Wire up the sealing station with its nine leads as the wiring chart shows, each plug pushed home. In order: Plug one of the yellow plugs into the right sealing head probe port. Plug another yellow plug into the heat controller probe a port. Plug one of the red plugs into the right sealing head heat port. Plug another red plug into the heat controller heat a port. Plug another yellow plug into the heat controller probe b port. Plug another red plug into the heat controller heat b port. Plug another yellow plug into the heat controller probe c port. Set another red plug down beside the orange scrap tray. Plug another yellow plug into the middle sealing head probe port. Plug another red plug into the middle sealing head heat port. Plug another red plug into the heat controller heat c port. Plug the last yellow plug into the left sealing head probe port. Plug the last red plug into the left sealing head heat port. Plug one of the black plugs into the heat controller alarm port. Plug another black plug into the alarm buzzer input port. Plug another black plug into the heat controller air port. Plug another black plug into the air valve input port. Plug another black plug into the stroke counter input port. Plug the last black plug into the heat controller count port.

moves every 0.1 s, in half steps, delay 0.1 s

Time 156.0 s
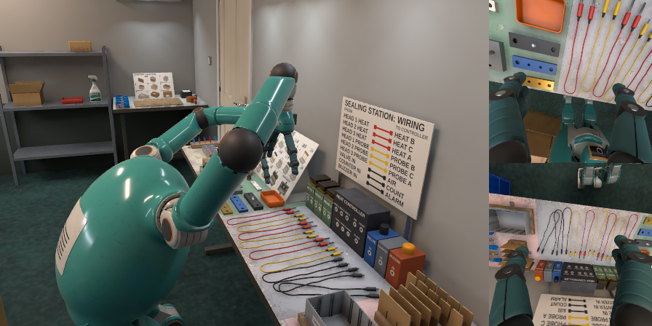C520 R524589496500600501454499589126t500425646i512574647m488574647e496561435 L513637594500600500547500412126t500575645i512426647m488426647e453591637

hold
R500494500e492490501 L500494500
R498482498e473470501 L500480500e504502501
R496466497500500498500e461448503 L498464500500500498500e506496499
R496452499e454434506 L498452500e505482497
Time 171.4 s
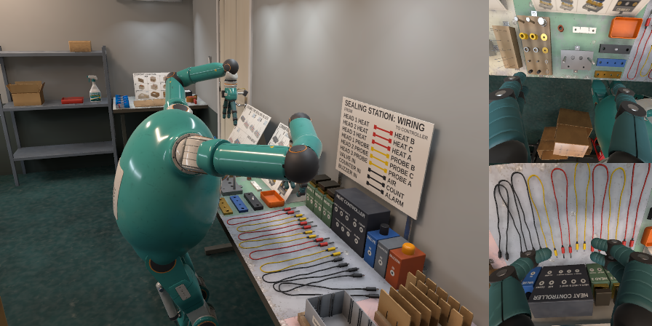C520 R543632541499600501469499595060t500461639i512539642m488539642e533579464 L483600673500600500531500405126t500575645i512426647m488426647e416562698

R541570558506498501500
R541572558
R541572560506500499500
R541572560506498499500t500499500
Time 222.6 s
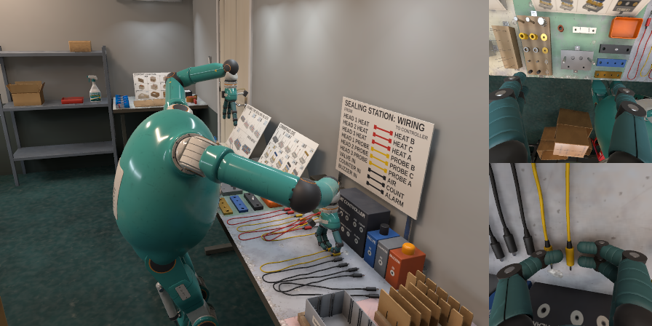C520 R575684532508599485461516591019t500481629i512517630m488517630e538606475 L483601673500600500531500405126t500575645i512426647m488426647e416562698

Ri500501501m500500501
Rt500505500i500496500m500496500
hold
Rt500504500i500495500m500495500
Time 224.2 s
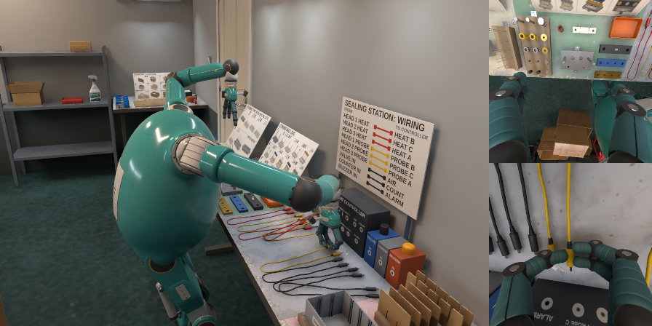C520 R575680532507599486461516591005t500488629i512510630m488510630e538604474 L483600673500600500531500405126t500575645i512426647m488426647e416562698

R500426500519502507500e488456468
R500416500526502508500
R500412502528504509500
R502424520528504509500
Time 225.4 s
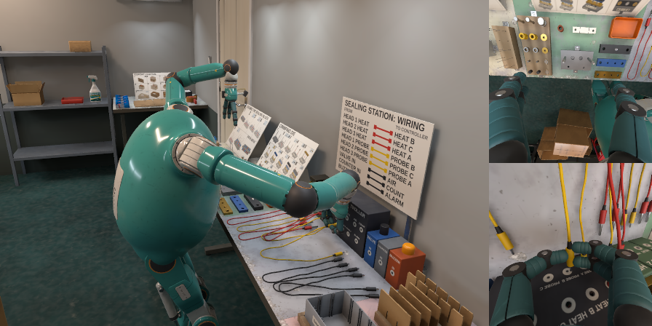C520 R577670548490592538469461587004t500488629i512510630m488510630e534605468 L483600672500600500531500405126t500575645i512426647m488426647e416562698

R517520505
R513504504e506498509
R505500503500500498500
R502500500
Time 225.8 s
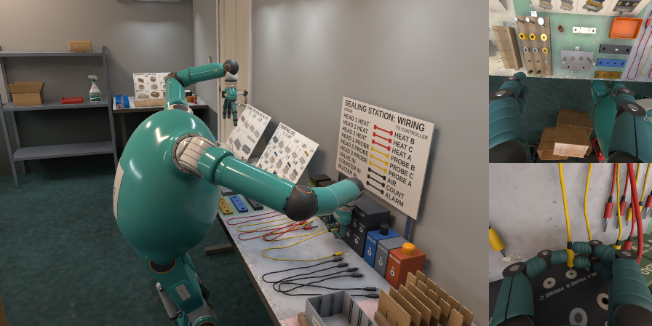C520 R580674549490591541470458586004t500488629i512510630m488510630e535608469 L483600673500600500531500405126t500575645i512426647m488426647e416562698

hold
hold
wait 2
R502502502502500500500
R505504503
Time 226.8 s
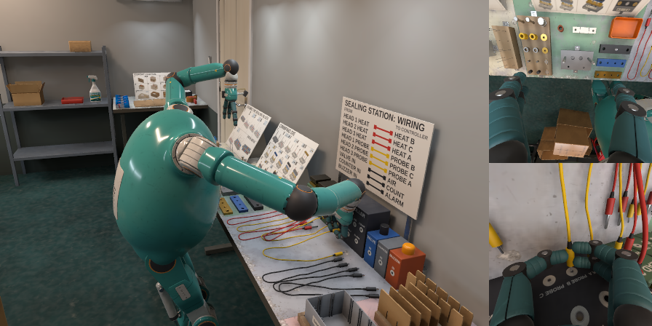C520 R581675549491590542470457585004t500488629i512510630m488510630e535609470 L483600673500600500531500405126t500575645i512426647m488426647e416562698

R511498502
R513498502t500516489i500486491m500487493
R515498503502500498500
R515496503501500496500
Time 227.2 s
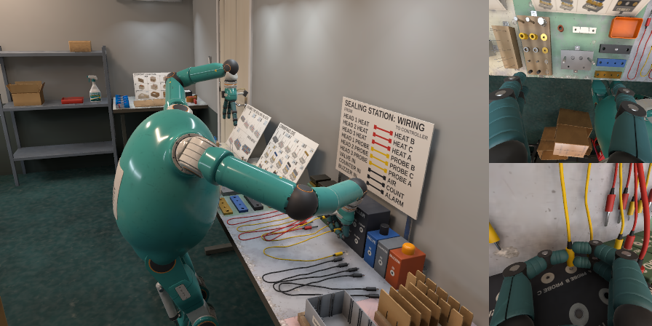C520 R583674550490590542470457585004t500489629i512510630m488510630e536609472 L483600673500600500531500405126t500575645i512426647m488426647e416562698

R515496503i500486490
R519494505
R521494506
R523492506
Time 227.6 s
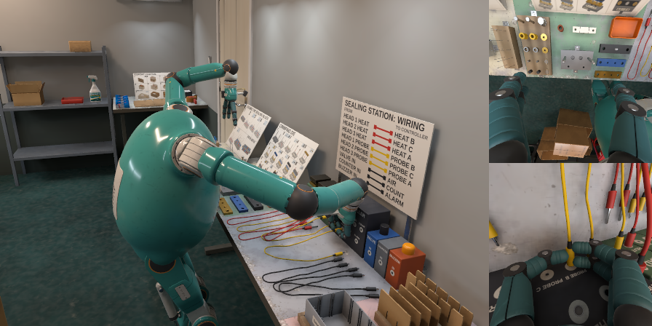C520 R584674550491590542469458585004t500489629i512510630m488510630e536609473 L483600672500600500531500405126t500575645i512426647m488426647e416562698

R519494505i500486491m500486491
hold
hold
R509496503500500502500
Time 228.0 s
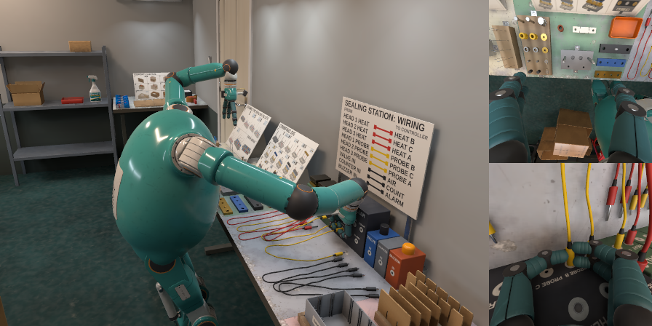C520 R585674551493590542469458585004t500489629i512510630m488510630e536609473 L483600672500600500531500405126t500575645i512426647m488426647e416562698

R502498500t500512492i500489494m500489494
R500500500t500504497i500496498m500496498
Rt500499500i500501500m500501500
Rt500498500i500502500m500502500
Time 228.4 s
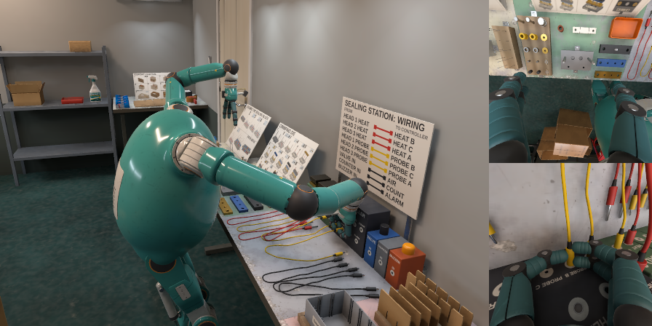C520 R585674551493590543469457585005t500488629i512510630m488510631e536609472 L483600673500600500531500405126t500575645i512426647m488426647e416562698

Rt500497500i500504500m500503500
Rt500496500i500504500m500504500
Rt500494500i500506500m500506500
Rt500496500m500506500
Rm500505500
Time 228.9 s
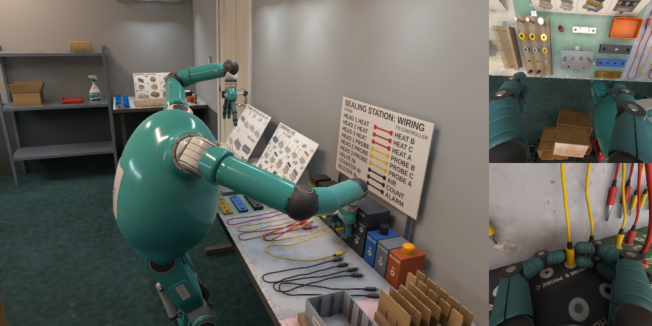C520 R585674551493590543469457585015t500483629i512515630m488515631e536609472 L483601673500600500531500405126t500575645i512426647m488426647e416562698

Ri500501500m500504500
R500498500i500501500m500504500
R500490500
R498480500m500499500
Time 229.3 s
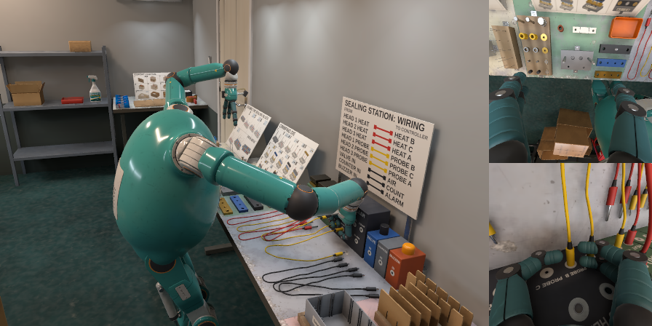C520 R585674550493590543469457585021t500481629i512518630m488520630e536609472 L483601673500600500531500405126t500575645i512426647m488426647e416562698

R496462499496500499500
R491446497492500499500m500497500
R486428502487498498500
R479418510483498497500e511446506
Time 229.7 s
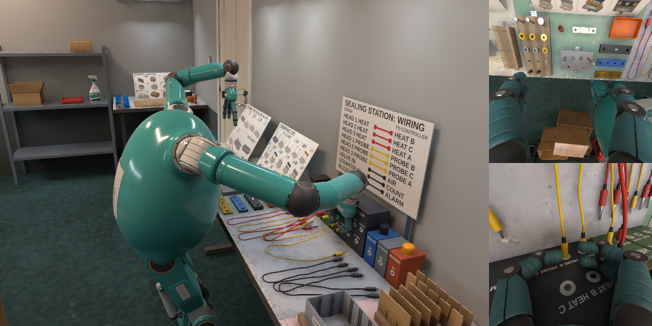C520 R584667550494591540469460586021t500481629i512518631m488519630e536605471 L483600673500600500531500405126t500575645i512426647m488426647e416562698

R463440531479500498500e515454518
R444468551479500496500
R432490565479500496500
R431494567479500496500
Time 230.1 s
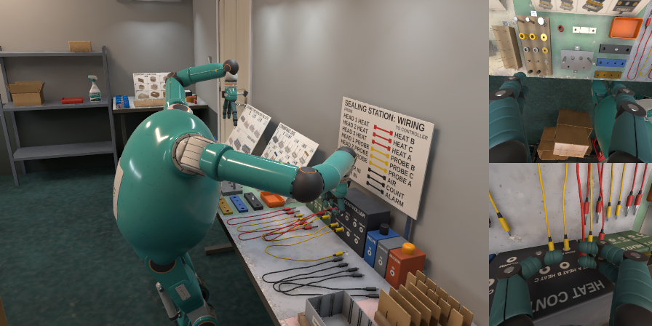C520 R576655556497596527468473591020t500481629i512518631m488518630e539597474 L483601673500600500531500405126t500575645i512426647m488426647e416562698

R429498568479498498500
R429500566479498496500
R429498566479500496500
R431498565479500496500
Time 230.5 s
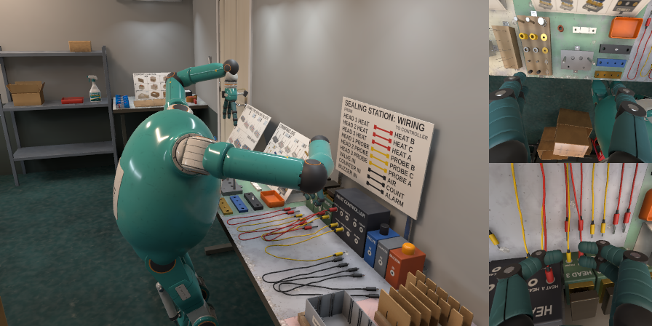C520 R561654570500599512466489593020t500481629i512518631m488518630e545596488 L483600673500600500531500405126t500575645i512426647m488426647e416562698

R429500568479500496500e516490601
R431504565479500496500
R437520558479500496500
R452540547481500495500
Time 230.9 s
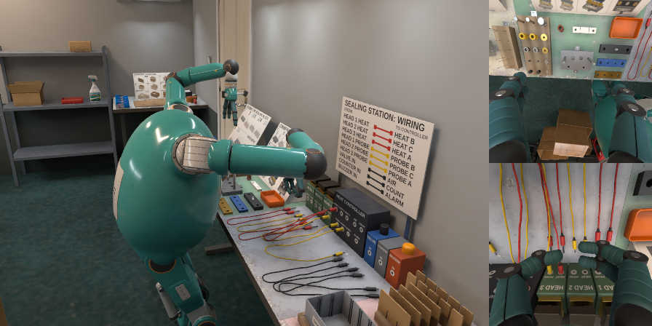C520 R545654583504600497466505594020t500481629i512518631m488518630e548594509 L483601673500600500531500405126t500575645i512426647m488426647e416562698

R473554529483500497500
R492554510487500498500
R498544500492500499500
R500528500494498499500
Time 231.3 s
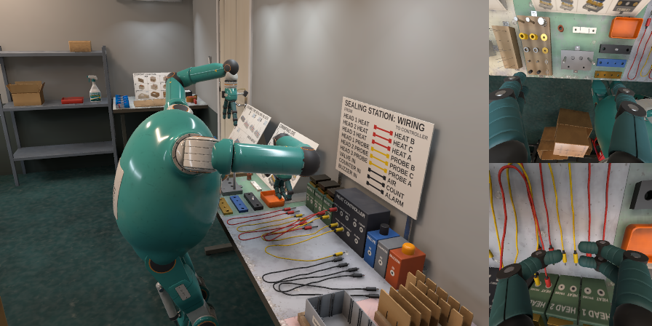C520 R538664589507598484467518593020t500481629i512518631m488518630e547599524 L483601673500600500531500405126t500575645i512426647m488426647e416562698

R500512500
hold
hold
hold
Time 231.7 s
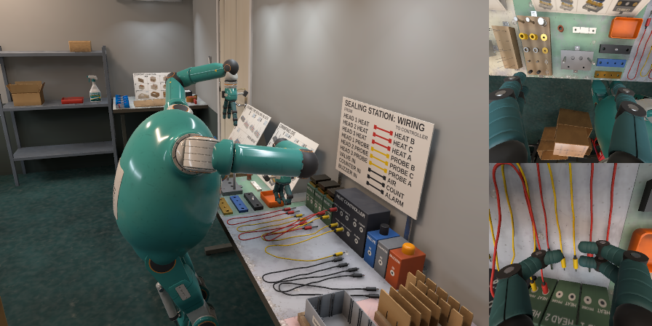C520 R538667589507598481466520592020t500481629i512518631m488518630e546601526 L483600673500600500531500405126t500575645i512426647m488426647e416562698

R502508500
R502520502
R502536502500502498500
R502548502
R502554500
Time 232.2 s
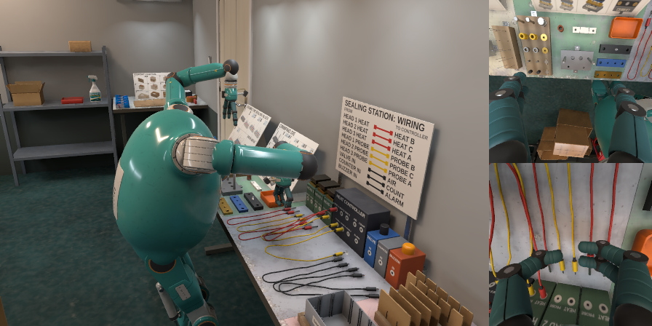C520 R539672589508598481467521592020t500481629i512518631m488518630e546603526 L483600673500600500531500405126t500575645i512426647m488426647e416562698

R500554498
R500538500
R500524500
R502512500
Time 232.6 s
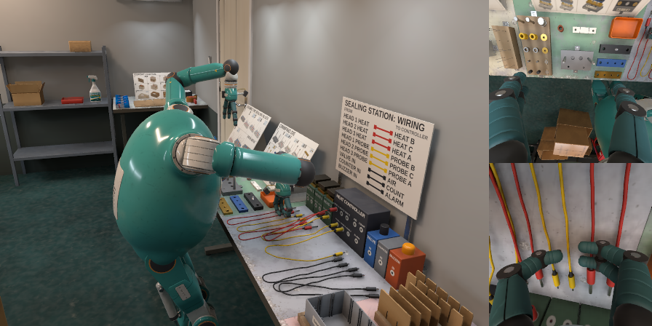C520 R539682589508598481467521592020t500481629i512518631m488518630e544609527 L483601673500600500531500405126t500575645i512426647m488426647e416562698

hold
Rm500501501
R500504498500500500500i500501501
hold
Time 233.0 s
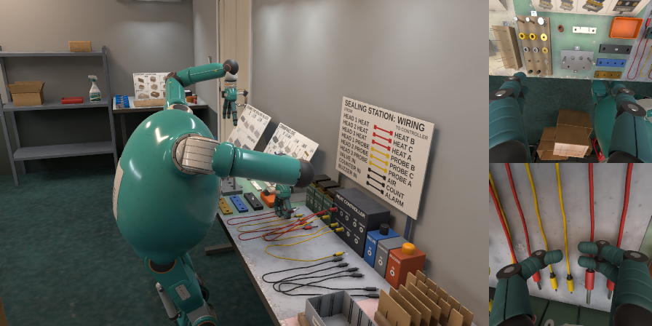C520 R539683590508598482467520592020t500481629i512518630m488518630e544610526 L483600673500600500531500405126t500575645i512426647m488426647e416562698

Rm500502501
hold
R493502497i500502501
R487502494m500502502
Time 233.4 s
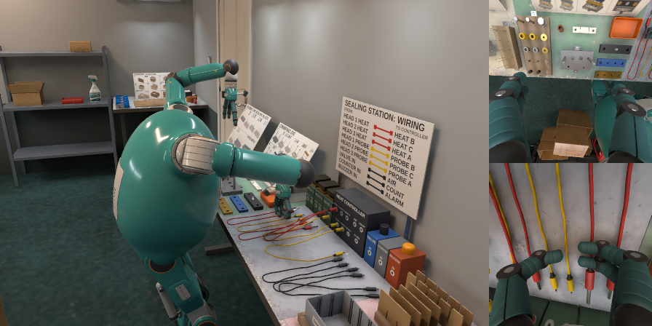C520 R539683590508598482467520592020t500481629i512518630m488518630e544610526 L483601673500600500531500405126t500575645i512426647m488426647e416562698

R478504490i500502502m500502502
R474504489
R471504487
R471504487
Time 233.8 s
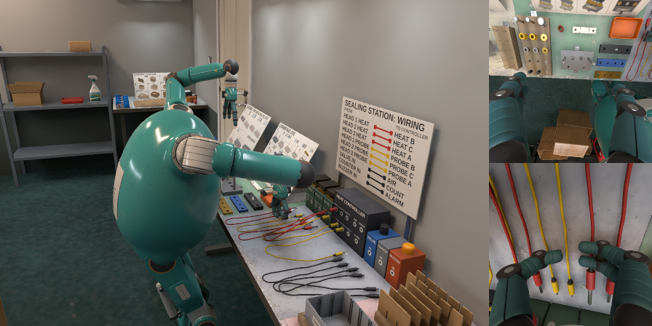C520 R536683588508598482467519592020t500481629i512519631m488519631e544610525 L483601673500600500531500405126t500575645i512426647m488426647e416562698

R476504488
R480504491
R487504494
hold
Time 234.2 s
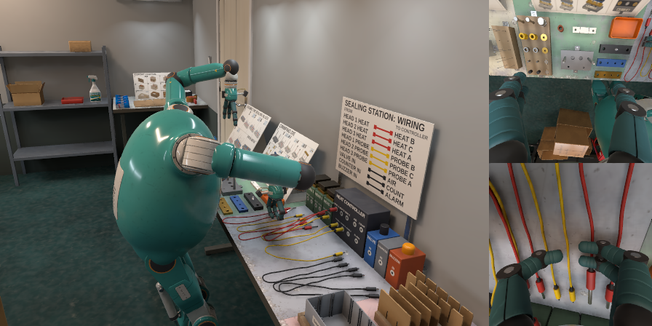C520 R531683587508598482467519593021t500481629i512519631m488519631e544611524 L483601673500600500531500405126t500575645i512426647m488426647e416562698

hold
R498494498
R496484499i500501500
R496466499502498502500m500501500
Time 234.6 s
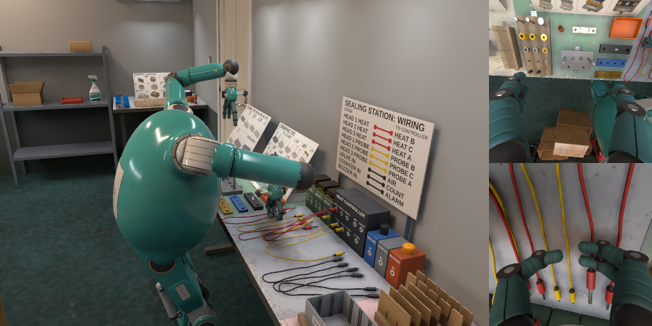C520 R530682586508598482467519593021t500481629i512519631m488519631e544611524 L483601673500600500531500405126t500575645i512426647m488426647e416562698

R500450502509498503500i500499499m500500499
R513442514517498505500m500499499
R521446527522498510500
R529468537522498510500
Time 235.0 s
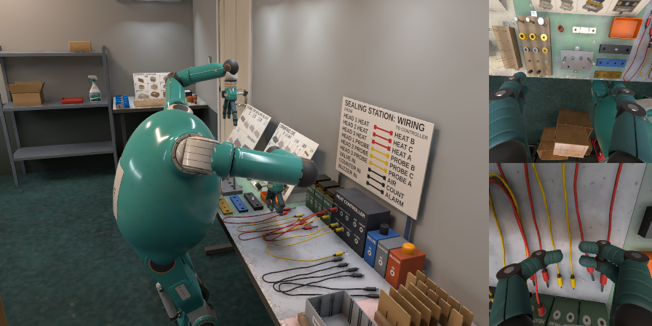C520 R531673588506599489466513593021t500481629i512519631m488519631e546607520 L483600673500600500531500405126t500575645i512426647m488426647e416562698

R532490541520498509500
R524500532515498505500
R514502520509498503500
R508502509
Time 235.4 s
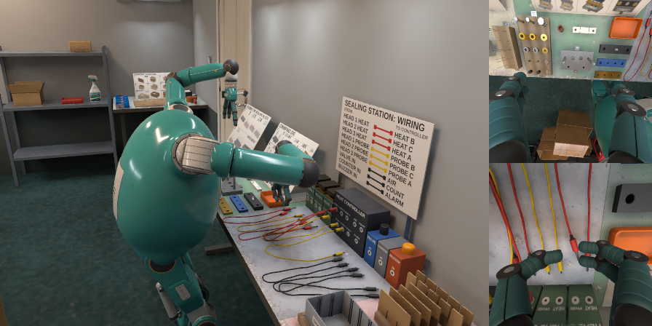C520 R537669596499600503464497593021t500481629i512519631m488519631e546606518 L483601673500600500531500405126t500575645i512426647m488426647e416562698

hold
R500500500
hold
hold
R504508501500494500500
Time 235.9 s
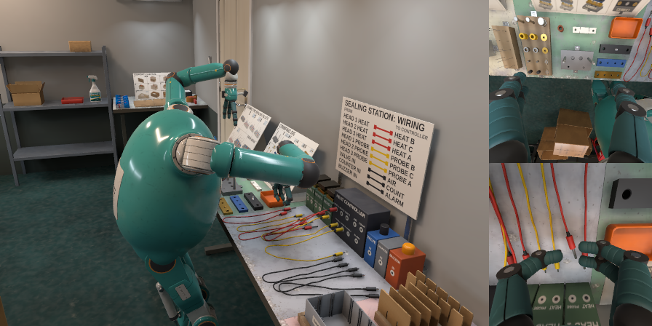C520 R537669597499600504463496593021t500481629i512519631m488519631e546607519 L483600673500600500531500405126t500575645i512426647m488426647e416562698

R506518501502488500500
R506534501502480502500
R504546499502472502500
R500552500500474500500
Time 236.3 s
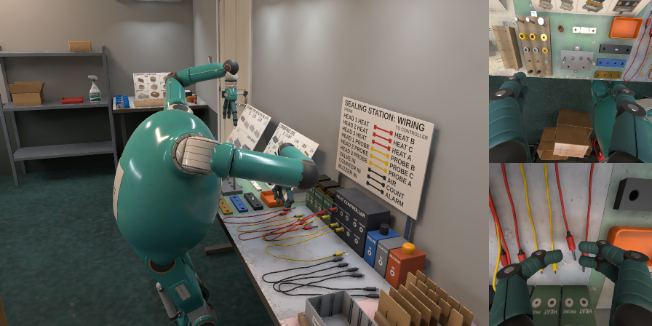C520 R539673597498600505456495590021t500481629i512519631m488519631e546608518 L483600673500600500531500405126t500575645i512426647m488426647e416562698

R500552500500480500500
R500540502
R500526500
R500514498
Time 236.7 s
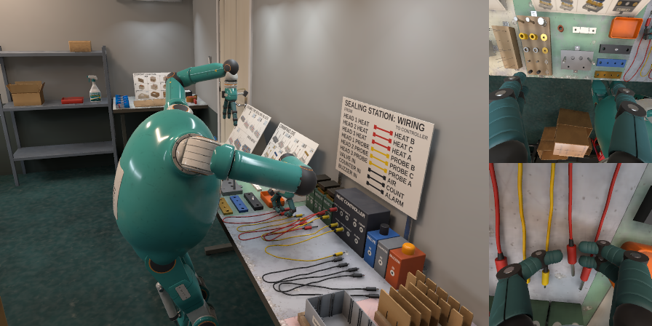C520 R539683597497600505443495582021t500481629i512519631m488519631e544613519 L483600673500600500531500405126t500575645i512426647m488426647e416562698

hold
R500504500500498500500t500499501
hold
Rt500499502
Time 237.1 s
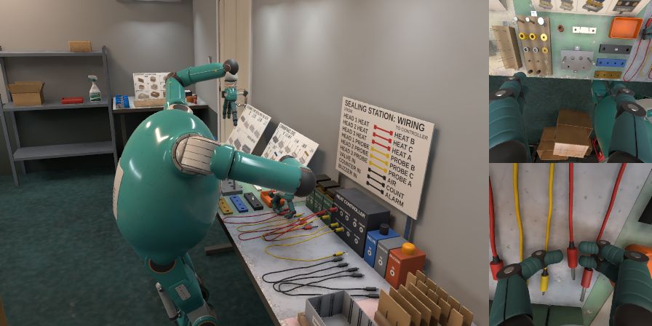C520 R539684597498600505443495582020t500481628i512519631m488519631e544614519 L483600673500600500531500405126t500575645i512426647m488426647e416562698

hold
R500504498t500498502
R498504498t500503501i500496500m500496500
Rt500504501i500495500m500495500
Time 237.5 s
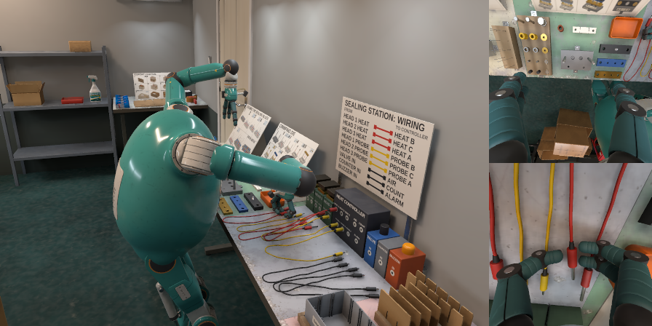C520 R539684597498600505442495581020t500481629i512519631m488519631e544614519 L483601673500600500531500405126t500575645i512426647m488426647e416562698

R498504498i500495500m500495500
Rt500503500i500495500m500495500
Rt500503500i500495500m500495500
Rt500503500i500495500m500495500
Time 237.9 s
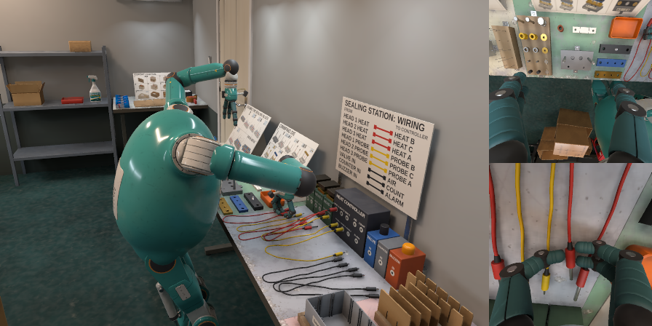C520 R539684597498600505442495581012t500484629i512513631m488514631e544614519 L483601672500600500531500405126t500575645i512426647m488426647e416562698

Rt500502499i500497499m500497499
Rt500510495i500492495m500492495
Rt500516490i500487492m500487492
Rt500517489i500485491m500485491
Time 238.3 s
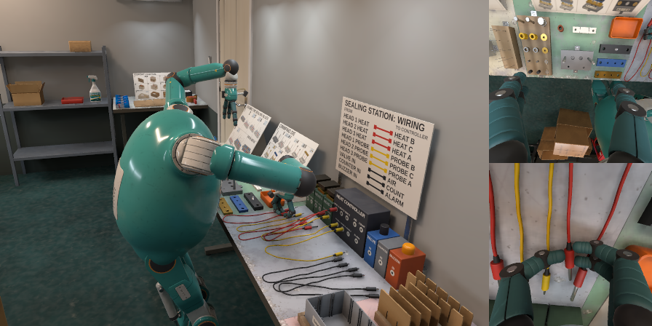C520 R538684597498600505442495581009t500485629i512511631m488511630e544614519 L483601673500600500531500405126t500575645i512426647m488426647e416562698

Rm500486492
R498494500t500516490
R498482500
R500466500m500486492
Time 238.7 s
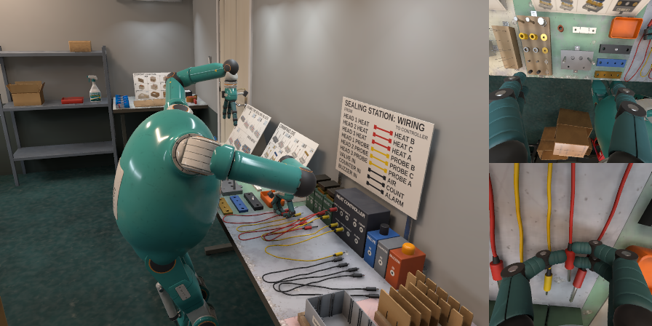C520 R538684597498600505442494581006t500487628i512509630m488510630e544614519 L483600673500600500531500405126t500575645i512426647m488426647e416562698

R502450500502502502500e509468494
R500434500502506502500
R500422500504508501500
R500414498504508501500
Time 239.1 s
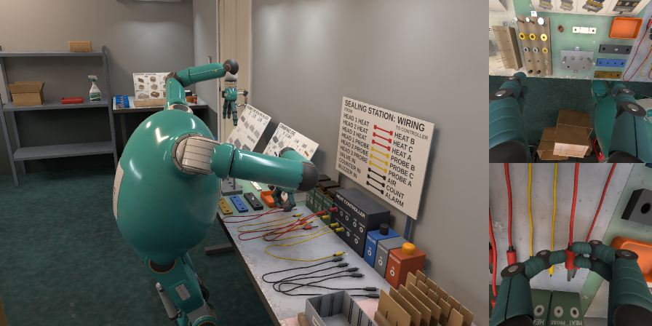C520 R538674597497600506444493583006t500487628i512510630m488510630e546608518 L483600673500600500531500405126t500575645i512426647m488426647e416562698

R503414493505508503500
R517434472505510503500
R535460447504510501500
R544482431504508501500
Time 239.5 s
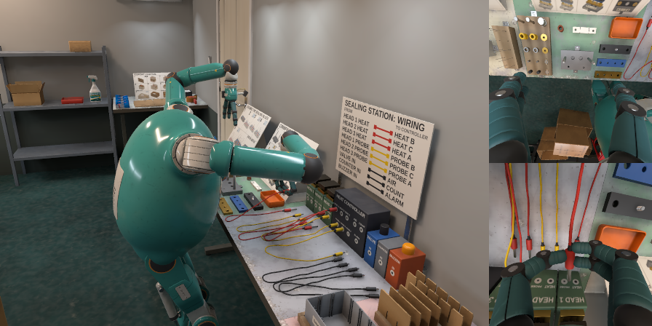C520 R540657594496599510450490586006t500487628i512510630m488510630e548600512 L483600673500600500531500405126t500575645i512426647m488426647e416562698

R548494426505508503500
R549498424505510503500
R549500424504510501500
R549500424504508501500e482488424
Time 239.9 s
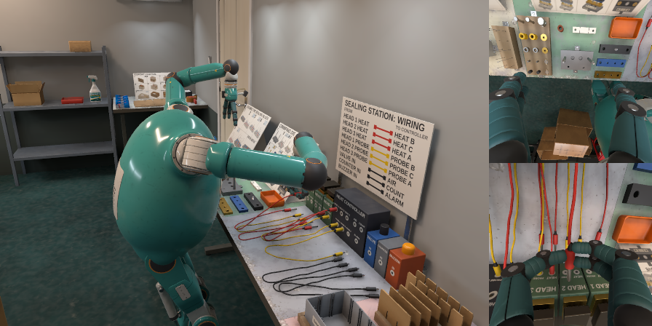C520 R550654579496599514456486589006t500487628i512510630m488510630e546599495 L483600673500600500531500405126t500575645i512426647m488426647e416562698

R549500424504508501500
R551500422504510501500
R550500426504510501500
R546506429504508501500
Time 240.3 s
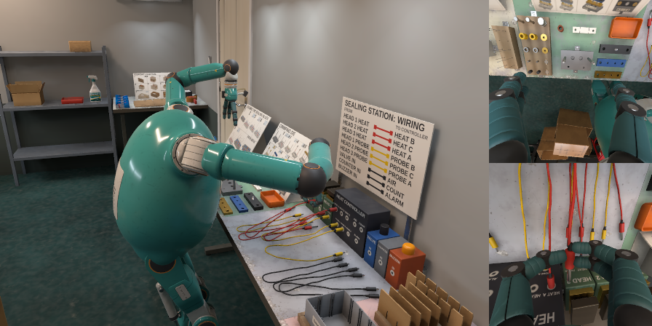C520 R561654563496598518462482591006t500487628i512510630m488510630e542597479 L483600673500600500531500405126t500575645i512426647m488426647e416562698

R544514437504508499500
R536528461504506499500
R526536487502504500500
R521526502
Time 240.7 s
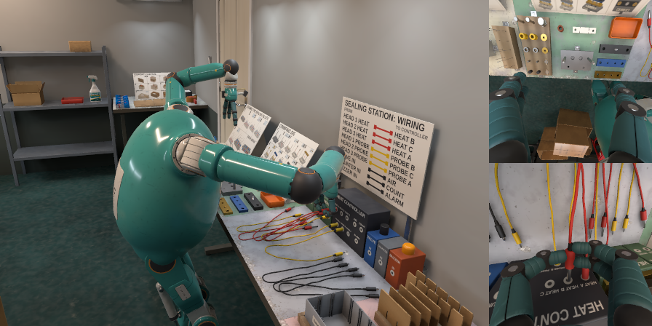C520 R571657551497598521467479592006t500487628i512510630m488510630e537597471 L483600672500600500531500405126t500575645i512426647m488426647e416562698

R518508507
R509500504
hold
hold
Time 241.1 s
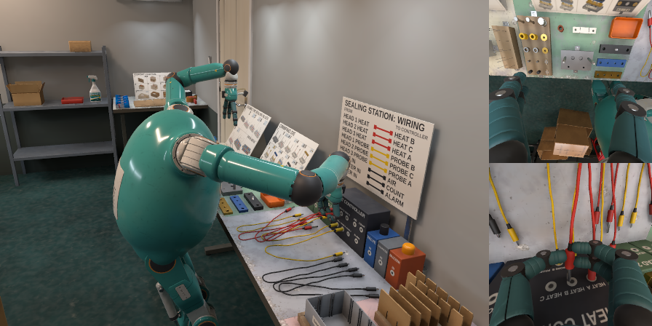C520 R574660551497598521468479592006t500487628i512510630m488510630e538599473 L483600673500600500531500405126t500575645i512426647m488426647e416562698

R502500502500498500500
R507502503500492502500
R507502505501488504500
R507502507499488504500
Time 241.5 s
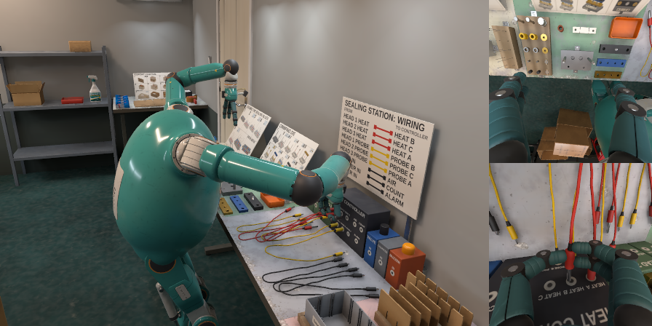C520 R575661551495598521465479591006t500487628i512510630m488510630e539599473 L483600673500600500531500405126t500575645i512426647m488426647e416562698

R509502506498490502500
R511502504
R511500502
R511498502
